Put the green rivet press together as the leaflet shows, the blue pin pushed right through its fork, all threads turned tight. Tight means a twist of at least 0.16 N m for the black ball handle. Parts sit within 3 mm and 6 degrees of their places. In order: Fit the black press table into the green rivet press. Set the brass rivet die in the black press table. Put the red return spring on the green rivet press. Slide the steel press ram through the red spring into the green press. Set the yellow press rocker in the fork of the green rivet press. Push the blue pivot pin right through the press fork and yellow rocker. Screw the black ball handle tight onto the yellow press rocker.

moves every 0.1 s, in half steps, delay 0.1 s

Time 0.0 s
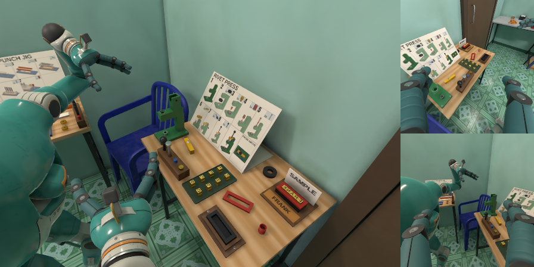C539 R459579316462507592592497538126t500425646i512574647m488574647e442633240 L424574418580550468461503408126t500575645i512426647m488426647e360603480

hold
R500494500 L500494500
R498480499e501486510 L497480501e514488499
R496462500501500498500e499468518 L496464500501500498500e520474497
R497448501e498454517 L496450498e515460497
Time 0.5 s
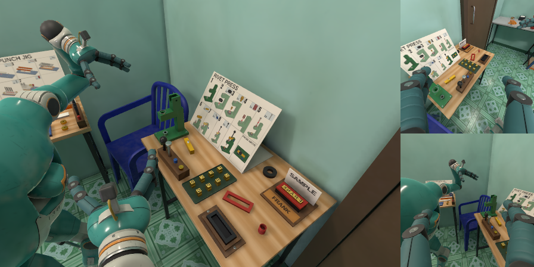C539 R459575316462507592592497538126t500425646i512574647m488574647e442631241 L424571418580550468461504408126t500575645i512426647m488426647e362601480

R498442499499500497500e500446513 L496442498501500498500e511450497
R498446499e496446511 L497446501e504452497
R497454501e491452509 L497454501e497460496
R497460501e486454508 L499458502498498499500e496464495
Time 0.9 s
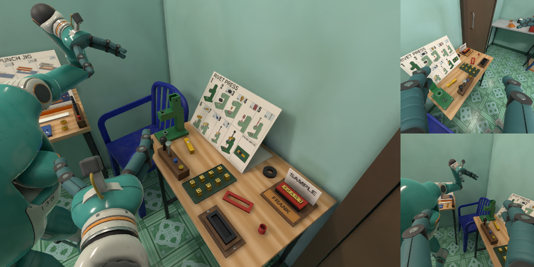C539 R458563316462508592592495538126t500425646i512574647m488574647e442620244 L423559418581549468460505408126t500575645i512426647m488426647e364591479

R500460500e485454507 L500460500e494464494
R501464498e482454508 L500464500500500500500e492466493
R504476500499500502500e476460507 L504474500501500503500e489474492
R506492501500500504500e473470508 L508490502e487486491
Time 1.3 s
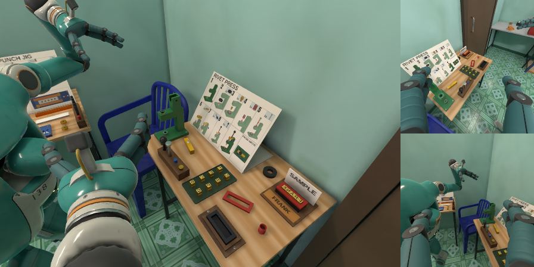C539 R458554316462508592592495538126t500425646i512574647m488574647e439609246 L423550418581549468461504408126t500575645i512426647m488426647e363583478

R508506502 L508504502500500504500e494500494
R506510501
hold
hold
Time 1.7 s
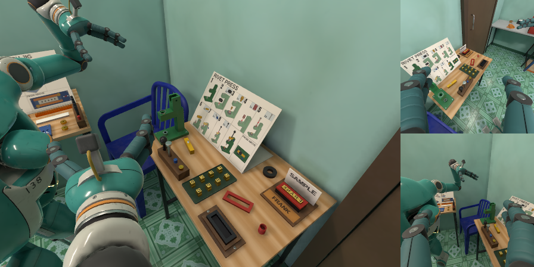C539 R459555316462507592592498539126t500425646i512574647m488574647e435606247 L425551418580551467460503408126t500575645i512426647m488426647e362581476

hold
E495496
E475483
E448466
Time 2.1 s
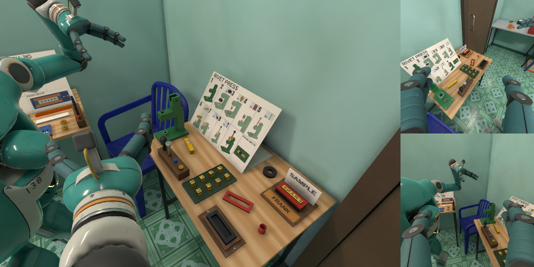C539 R459555316462507592592497538126t500425646i512574647m488574647e435606247 L424550418580551468461503408126t500575645i512426647m488426647e362581477

E428453
E430454
E452469
hold
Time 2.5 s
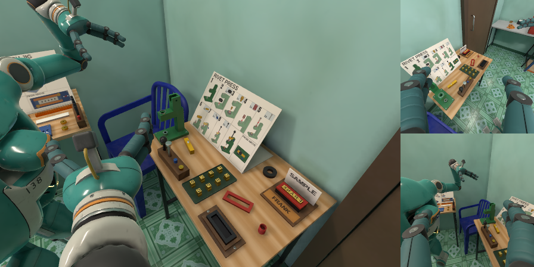C539 R459555316462507592592497538126t500425646i512574647m488574647e435606247 L424550418580551468461503408126t500575645i512426647m488426647e362581477

hold
hold
hold
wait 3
B506498500
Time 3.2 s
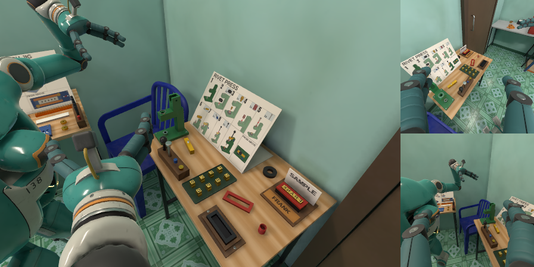C539 R459554316462507592592497538126t500425646i512574647m488574647e435606247 L424550418580551468461503408126t500575645i512426647m488426647e362581477

B516495500
B527491500
B537488499
R506502499 B545485499
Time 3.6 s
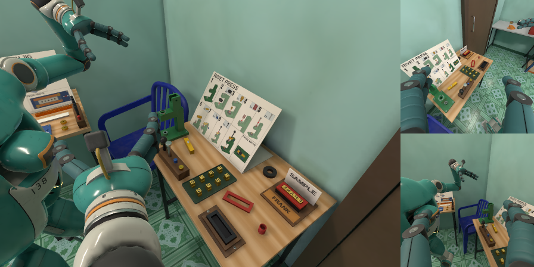C539 R465554316462507592592497538126t500425646i512574647m488574647e442606246 L430550417580550468461503408126t500575645i512426647m488426647e368581475

B552482499
B557481500
B560480499
B561480499
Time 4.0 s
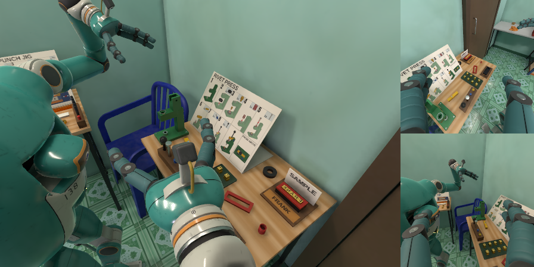C539 R488554311462507592592497538126t500425646i512574647m488574647e465606242 L454550413580551467460503408126t500575645i512426647m488426647e392581472

B560480499
B557481500
B552483499
B545485499
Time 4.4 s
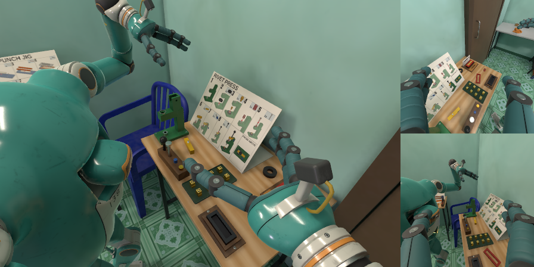C539 R517555306462507592592497538126t500425646i512574647m488574647e492606237 L482550408580551467460503408126t500575645i512426647m488426647e420581467

B537488500
B527491500
B516495500
hold
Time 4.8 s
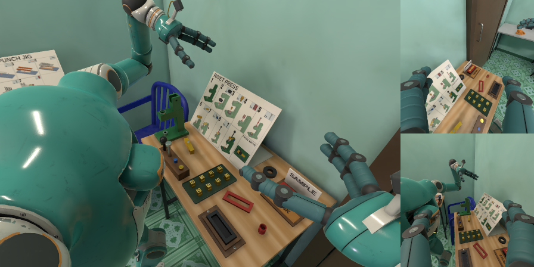C539 R535555303462507592592497538126t500425646i512574647m488574647e510606234 L501550405580551467460503408126t500575645i512426647m488426647e437581464

hold
hold
hold
hold
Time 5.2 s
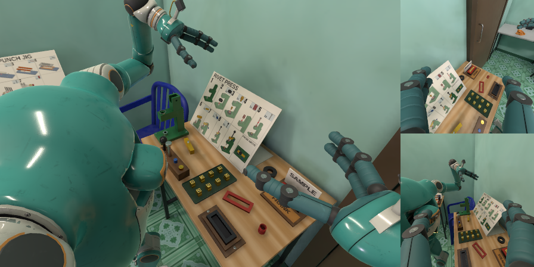C539 R534554303462507592592497538126t500425646i512574647m488574647e511606234 L501550405580551467460503408126t500575645i512426647m488426647e439581464

hold
hold
hold
E510500
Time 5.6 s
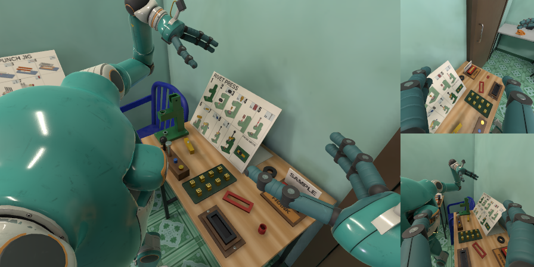C539 R535554303462507592592497538126t500425646i512574647m488574647e511606234 L501550405580551467460503408126t500575645i512426647m488426647e439581464

E535500
E569500
E598500
E614500
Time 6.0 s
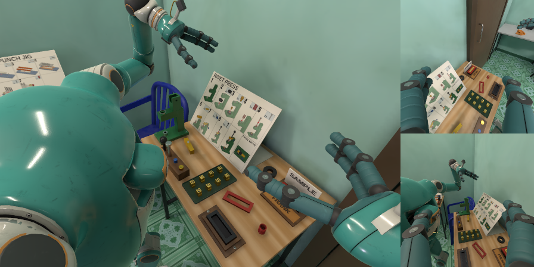C539 R535554303462507592592497538126t500425646i512574647m488574647e511606234 L501550405580551467460503408126t500575645i512426647m488426647e439581464

E610500
E587500
E553500
hold
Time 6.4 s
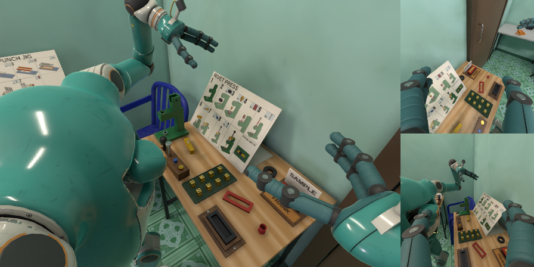C539 R535554303462507592592497538126t500425646i512574647m488574647e511606234 L501550405580551467460503408126t500575645i512426647m488426647e439581464

hold
hold
hold
hold
hold
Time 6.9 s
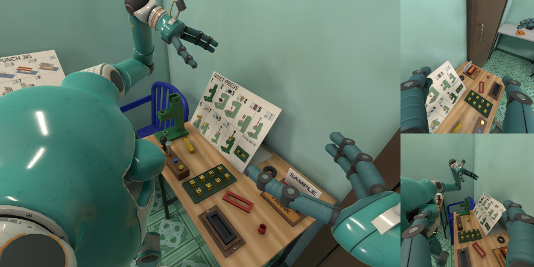C539 R535554303462507592592497538126t500425646i512574647m488574647e511606234 L501550405580551467460503408126t500575645i512426647m488426647e439581464

hold
L500502497499500501500
L499504487493502504500
L498504477487506506500
L497506467481508512500
L493508457474510519500e499496501
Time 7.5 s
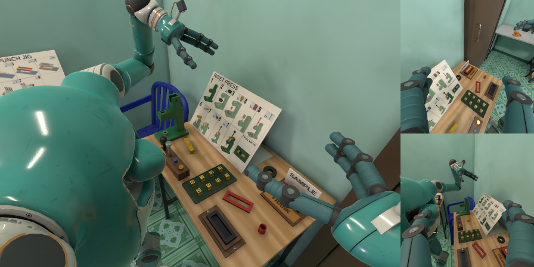C539 R535554303462507592592497538126t500425646i512574647m488574647e511606234 L501551402578551463458498409126t500575645i512426647m488426647e439581464

L490510447468512524500e497496503
L484508438461514528500e500498500
L479506433453514537500e503498500
L473500429447514546500e503496500
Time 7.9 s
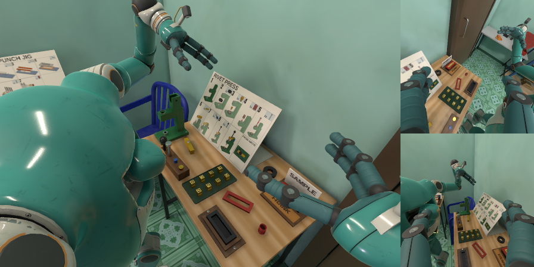C539 R535555303462507592592497538126t500425646i512574647m488574647e511606234 L498553390564552444454468417126t500575645i512426647m488426647e439580464

L469494428444514554500e506498500
L468484429439512564500e506496500
L466472433434508573500e501496499
L473464441434506585500e503496500
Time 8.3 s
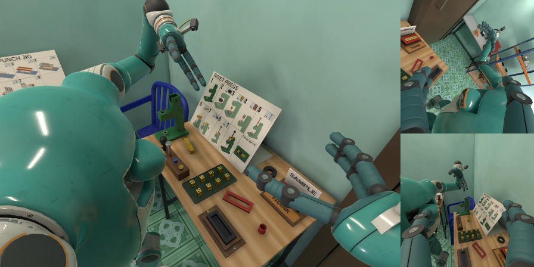C539 R535554303462507592592497538126t500425646i512574647m488574647e511606234 L491551373537543418471422445126t500575645i512426647m488426647e440578464

L482452451432506595500e506498500
L496444463429504606500e504502499
L517438477431502614500e507498499
L540438491431502623500e506496500
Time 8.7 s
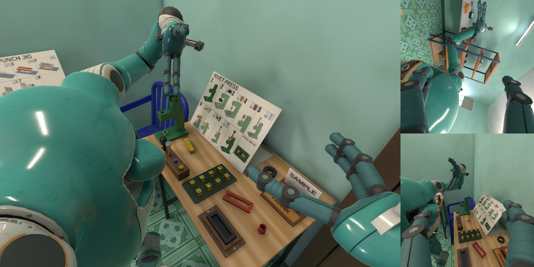C539 R535555303462507592592497538126t500425646i512574647m488574647e511606234 L486539362513513402536407493126t500575645i512426647m488426647e441577464

L565446503430500628500
L587458515430498631500
L605472526433496629500
L613490532436496626500
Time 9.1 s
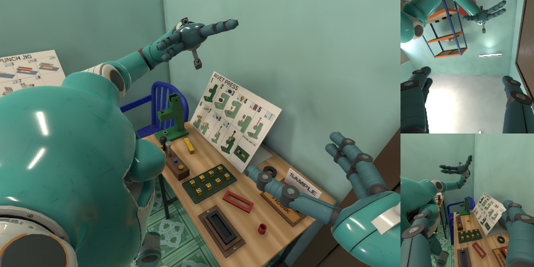C539 R535554303462507592592497538126t500425646i512574647m488574647e511606234 L500526362520474405596484524126t500575645i512426647m488426647e442576464

L613506535439492618500
L609522536446488607500
L599536537450484600500
L588548537456482594500
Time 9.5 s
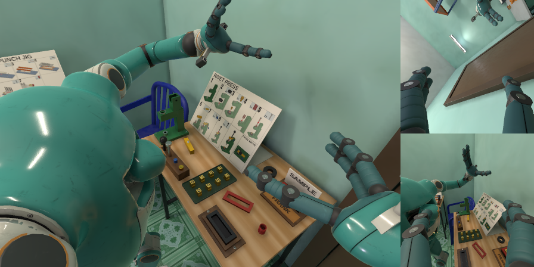C539 R535554303462507592592497538126t500425646i512574647m488574647e511606234 L526527370553467422566574513126t500575645i512426647m488426647e444571464

L573558536460480590500e503456500
L560570540462476589500e500460500
L546582542465474586500
L531586542468470581500
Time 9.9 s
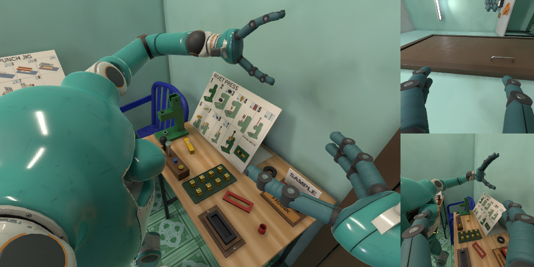C539 R535554303462507592592497538126t500425646i512574647m488574647e511606234 L544541378579493439501599489126t500575645i512426647m488426647e445561464

L514586542471470578500e496466498
L498586540473470574500e494464497
L487582539476470568500e492466497
L476576536480470564500e496472496
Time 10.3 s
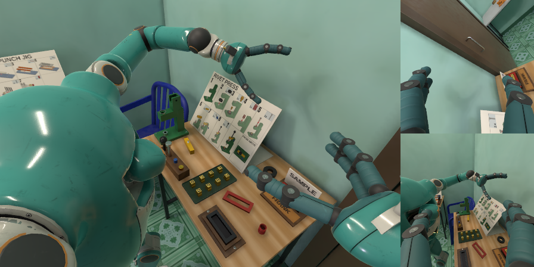C539 R535554303462507592592497538126t500425646i512574647m488574647e511606234 L548561387583530454451578462126t500575645i512426647m488426647e444554464

L469564531483472559500e496480498
L465562527483474553500e497486497
L461548522487476548500e493482498
L459536521490478542500e493480498
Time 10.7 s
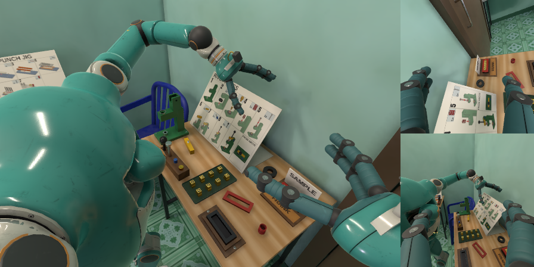C539 R535555303462507592593497538126t500425646i512574647m488574647e511606234 L541578394571561464432543440126t500575645i512426647m488426647e443549464

L462538515491480538500e497488500
L468524513492484529500
L473518509495488524500
L478516506495492518500
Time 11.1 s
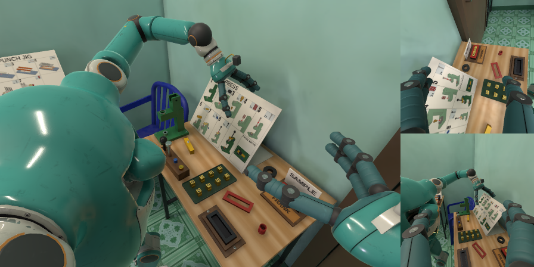C539 R535554303462507592592497538126t500425646i512574647m488574647e511606234 L533585398556576468433519428126t500575645i512426647m488426647e441546463

L487508504497494511500
hold
hold
hold
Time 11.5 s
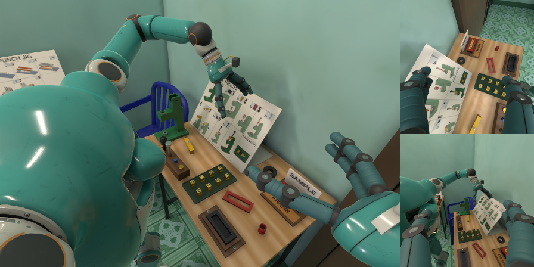C539 R535554303462507592592497538126t500425646i512574647m488574647e511606234 L529587399550581469436511424126t500575645i512426647m488426647e440545463

L504496480503502500500t500492500i500509500m500509500
L508494458506502503500t500488500i500512500m500512500
L517494436505504506500t500489500i500511500m500511500
L531492421510506508500t500491499i500511499m500511499e620530472
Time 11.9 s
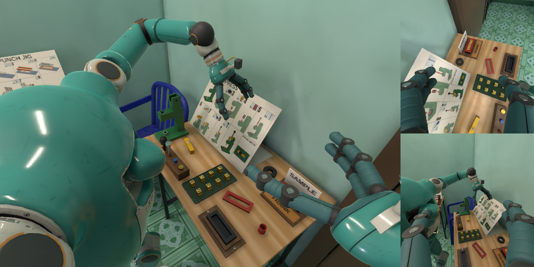C539 R535554303462507592592497538126t500425646i512574647m488574647e511606234 L530587393549582470434512426113t500566646i512436647m488436647e447548463

L550490422511506509500t500493500i500511500m500511500
L568490430512508510500t500494500i500511500m500511500
L580500448514510512500t500494500i500512500m500512500
L585512471514510512500t500493500i500510500m500510500
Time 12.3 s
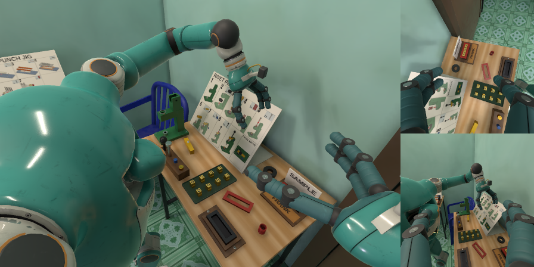C539 R535554303462507592592497538126t500425646i512574647m488574647e511606234 L542585377540588475429513431091t500557646i512449647m488449647e475554453

L580538492514510512500t500492500i500505500m500505500
L569564507515510513500t500492500i500503500m500503500
L556580517515512513500t500501500i500501500m500501500
L543588523515512513500t500497500i500507500m500507500
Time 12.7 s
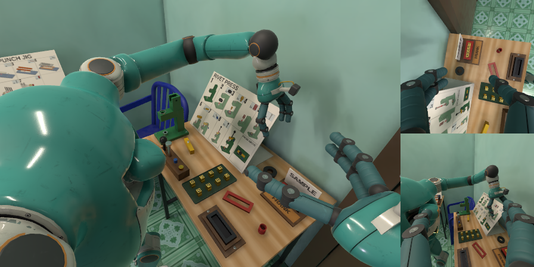C539 R535554303462507592592497538126t500425646i512574647m488574647e511606234 L559596375528594482422512439075t500548646i512456647m488456647e491558440

L533592524515512513500t500499500i500501500m500501500
L526594525513512515500t500495500
L521594526512512513500t500491500i500504500m500504500e517530477
L520594528512510513500t500497500i500499500m500499500e517528477
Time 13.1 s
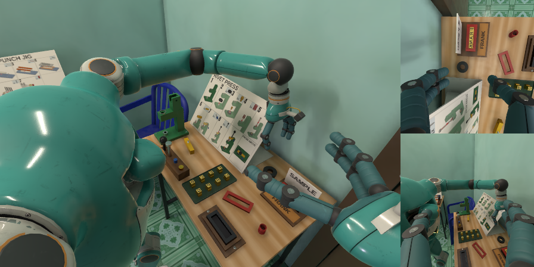C539 R535554303462507592593497538126t500425646i512574647m488574647e511606234 L565616381516598490415508448071t500546646i512458647m488458647e496565434

L518594529512510513500i500498500m500498500
L517596528509510513500
L517590525508510512500
L513590523508508509500
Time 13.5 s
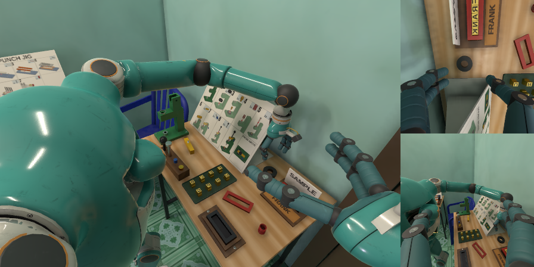C539 R535554303462507592592497538126t500425646i512574647m488574647e511606234 L569638387505600496411503455069t500544646i512457647m488457647e500573427

L511578517507506507500
L507562510504504504500
L503540503501502501500
L499524501
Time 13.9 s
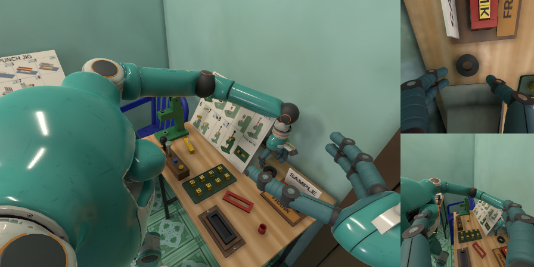C539 R535554303462507592593497538126t500425646i512574647m488574647e511606234 L571653390500600500409500459070t500544646i512457647m488457647e503581420

L500510500
L500506500
hold
hold
